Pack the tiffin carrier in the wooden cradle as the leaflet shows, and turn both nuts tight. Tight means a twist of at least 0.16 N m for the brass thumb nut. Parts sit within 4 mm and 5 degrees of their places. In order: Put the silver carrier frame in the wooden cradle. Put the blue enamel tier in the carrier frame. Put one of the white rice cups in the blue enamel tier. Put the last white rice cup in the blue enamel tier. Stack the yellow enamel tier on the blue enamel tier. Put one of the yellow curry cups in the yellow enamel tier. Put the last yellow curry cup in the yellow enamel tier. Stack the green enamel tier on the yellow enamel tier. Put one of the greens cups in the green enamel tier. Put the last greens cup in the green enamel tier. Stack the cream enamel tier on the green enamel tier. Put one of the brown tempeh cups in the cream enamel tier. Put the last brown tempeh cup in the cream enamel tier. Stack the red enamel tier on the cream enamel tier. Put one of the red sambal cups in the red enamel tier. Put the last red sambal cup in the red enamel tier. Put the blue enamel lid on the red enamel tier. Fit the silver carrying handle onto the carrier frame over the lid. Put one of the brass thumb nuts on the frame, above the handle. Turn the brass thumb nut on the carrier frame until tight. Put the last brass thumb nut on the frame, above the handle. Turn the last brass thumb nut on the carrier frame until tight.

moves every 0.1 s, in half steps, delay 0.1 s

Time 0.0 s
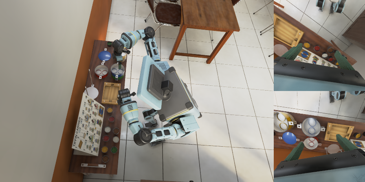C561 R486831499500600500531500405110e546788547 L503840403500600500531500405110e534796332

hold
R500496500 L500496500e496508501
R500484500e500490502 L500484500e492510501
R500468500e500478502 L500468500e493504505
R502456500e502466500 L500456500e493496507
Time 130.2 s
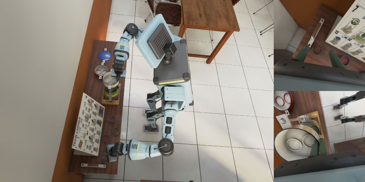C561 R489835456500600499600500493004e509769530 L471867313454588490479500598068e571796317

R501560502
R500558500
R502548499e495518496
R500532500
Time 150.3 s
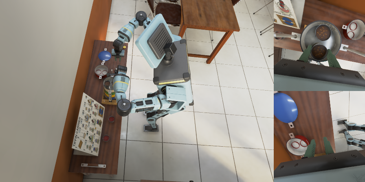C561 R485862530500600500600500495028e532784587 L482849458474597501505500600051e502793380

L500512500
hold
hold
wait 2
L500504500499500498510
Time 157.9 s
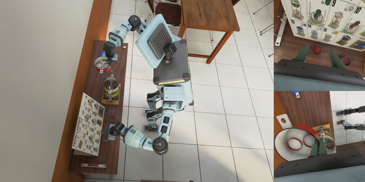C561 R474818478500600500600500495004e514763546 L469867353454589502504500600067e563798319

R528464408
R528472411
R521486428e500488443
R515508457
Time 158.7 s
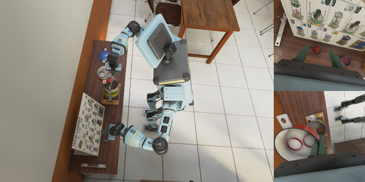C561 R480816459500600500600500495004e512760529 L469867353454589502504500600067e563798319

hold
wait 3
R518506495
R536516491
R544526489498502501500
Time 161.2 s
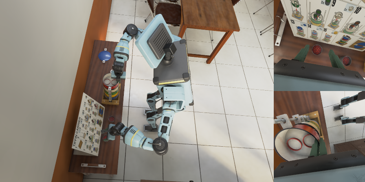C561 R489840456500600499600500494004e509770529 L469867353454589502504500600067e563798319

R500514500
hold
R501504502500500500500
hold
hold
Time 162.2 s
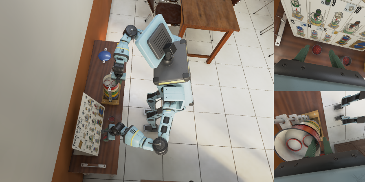C561 R489843456500600499600500494024e508771530 L469867353454589502504500600067e563798319

R500448500e510468501 L500528500e494498501
R507430501e514460504 L500546500
R519438501 L500556500
R529462515 L503558498500500500500
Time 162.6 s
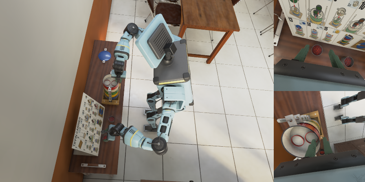C561 R490832456499600498600500494024e511764530 L469874353453589502505500600067e560800320

R535482542502500499500 L500538500
R521506569 L500524500
R491520586e510508575
R470528593e512516578
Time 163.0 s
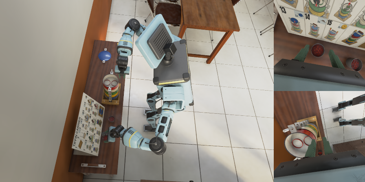C561 R495830467500600499600500494024e513763543 L469882353453588502504500600067e559801320

R464530594e514524577
R465532593499498498516e516528573
R464528594500498500500e523522572
R464528594e525522569
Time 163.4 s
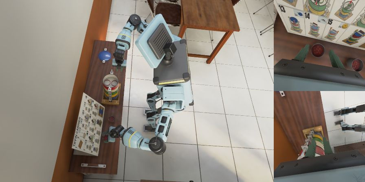C561 R487837490500600499600500495039e517768560 L469882353453588502504500600067e559801320

R465530593e527522563
R465530593e525526557
R464530594e527526551
R464528594e527520547
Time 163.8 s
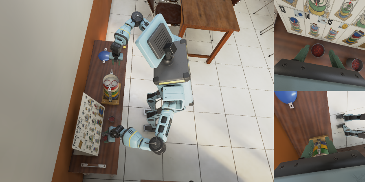C561 R479844511500600499600500495040e523774573 L469882353453588502504500600067e559801320

R464528594
R463528592 L500498500
R464530594
R464530594500498500500e519518526
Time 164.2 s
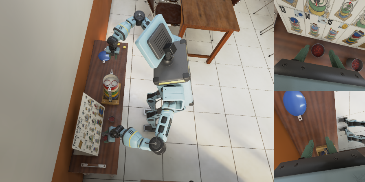C561 R472851532500600499600500495040e528779582 L469882353453588502504500600067e559801320

R464530594
R464530591
R463530592
R463528592
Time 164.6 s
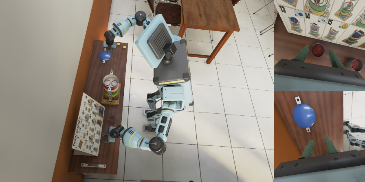C561 R464857553500600499600500496040e531784586 L469882353453588502504500600067e559801320

R464528594e498516501
R464530594
R463530592
R465534589
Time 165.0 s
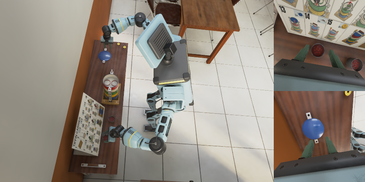C561 R457863571500600500600500496040e530789585 L469882353453588502504500600067e559801320

R466536582
R474538563
R484536537
R492526514
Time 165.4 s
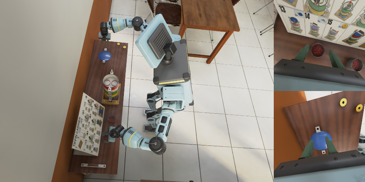C561 R451871587500600500600500496040e525797580 L469882353453588502504500600067e559801320

R497512502
hold
hold
L500520500
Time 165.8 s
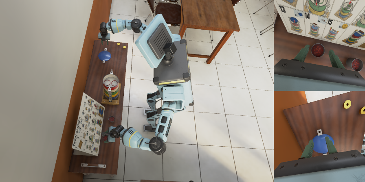C561 R451873588500600500600500496040e525798579 L469882353453588502504500600067e559801320

R500500500500498500500 L499538498
L501542497
L501532497
L499518498
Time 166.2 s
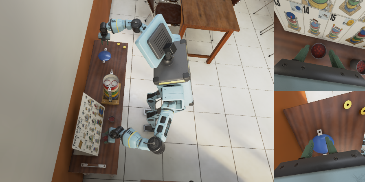C561 R451873588500600500600500497040e525798579 L469889353453588502504500600067e556803321

hold
L500500500
hold
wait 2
L500500500500500500479
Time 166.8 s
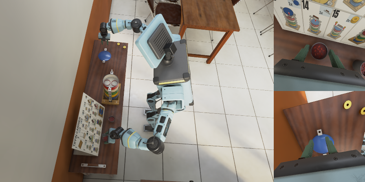C561 R451873588500600500600500497040e525798579 L469890353453588502504500600067e556803322

hold
hold
hold
hold
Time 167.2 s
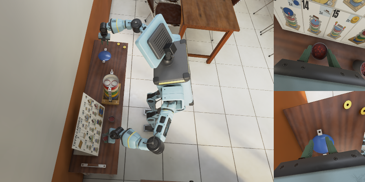C561 R451873588500600500600500497040e525798579 L469890353453588502504500600050e556803322

hold
L500492500
L500478500
L499460503
L501446506
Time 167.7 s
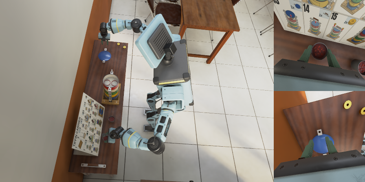C561 R451873588500600500600500497040e525798579 L469886353453588502504500600049e557802321

L504432519
L504416535
L508412555
L511420572
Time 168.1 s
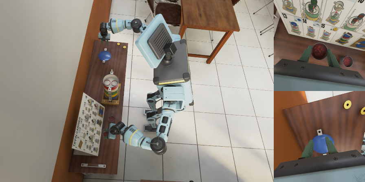C561 R451873588500600500600500497040e525798579 L471868360453588502504500600049e560799320

L511434584e473488509
L512444590e460488514
L513448596e453488515
L516452597e444492523
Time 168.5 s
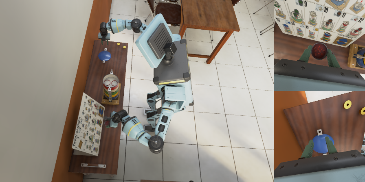C561 R451874588500600500600500497040e525798579 L474855379453588502504500600049e552796322

L513450596e436484529
L513450596
L513450596
L514450598
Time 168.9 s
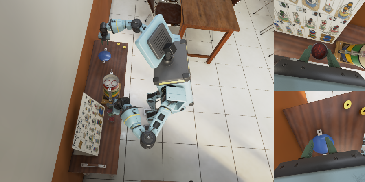C561 R451873588500600500600500497040e525798579 L477844400453588502504500600049e538793330

L516452597
L515452595
L513450596
L514450598e434462581
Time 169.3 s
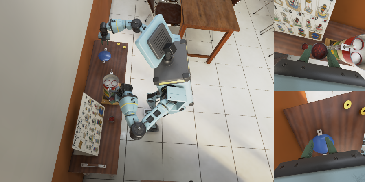C561 R451873588500600500600500497040e525798579 L480833421453588502504500600049e521788344

L514450598e439460587
L513450596e447460590
L510452595e455462595
L504450597501500502500e462464595
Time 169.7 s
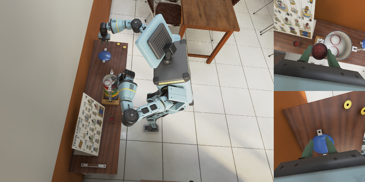C561 R451873588500600500600500497040e525798579 L483823443453588502504500600049e510779364

L483460588e471472587
L448474571
L427498546
L424534520
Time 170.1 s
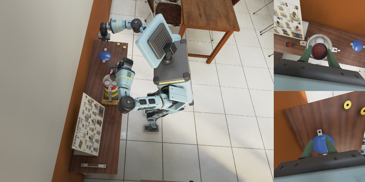C561 R451873588500600500600500497040e525798579 L473818459453588502504500600049e504776380

L442552503
L469550497
L489534497
hold
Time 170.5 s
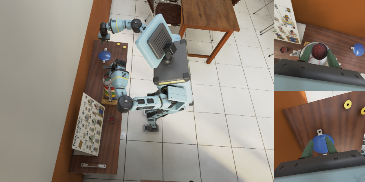C561 R451873588500600500600500497040e525798579 L467827459453588502504500600049e503782381

L499504498
hold
hold
hold
hold
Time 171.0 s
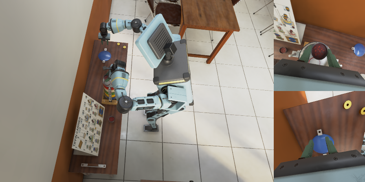C561 R451873588500600500600500497040e525798579 L466827459453588502504500600049e503782381

hold
L501524497
L502546495
L500550496
L500542500e498514501
